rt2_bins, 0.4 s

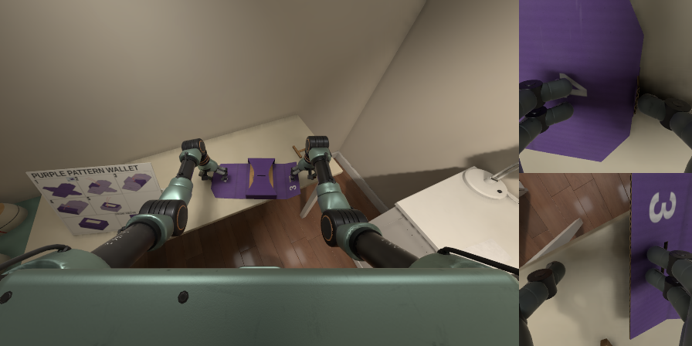R 569 -216 40, 0 0 -100, 3 100 0, 75, tips 0 -47 146, 12 46 146, -12 46 147. L 581 215 11, -1 -19 -98, 3 98 -19, 55, tips 0 36 134, 12 -36 135, -12 -36 135. Base. Head 0 57. Camera 124 0 765, 54 0 -84, 0 -100 0

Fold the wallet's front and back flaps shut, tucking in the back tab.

0 129 143 140 160 127 128 103 128 128 128 128 128 128 128 128 128 128 128 128 128 128 128 138 128 128 128 128 128 128 128 128 128 128 128 128 128 128
